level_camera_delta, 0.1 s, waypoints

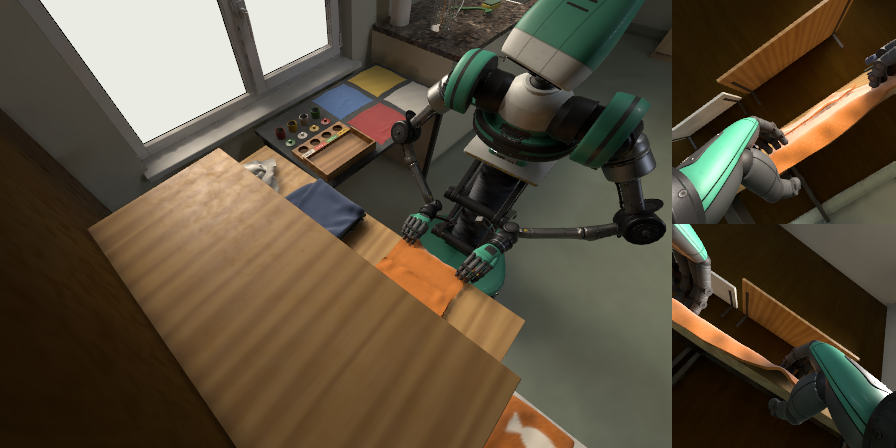R 226 965 593, -54 33 -77, -19 -94 -27, 45, tips 15 17 124, 20 77 126, 4 77 125, -12 77 122, -27 79 109. L 374 959 462, -59 68 -43, 51 73 46, 53, tips 15 -13 124, 21 -80 125, 4 -81 125, -13 -81 121, -28 -82 109. Base. Camera 949, -5 81 58, 100 6 0

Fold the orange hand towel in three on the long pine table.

R500500499501499499497t500500500i501496500m499497499r500500500l500500500 L498504497491500509496t500500500i500501500m500505499r500500500l500500500 B500500500
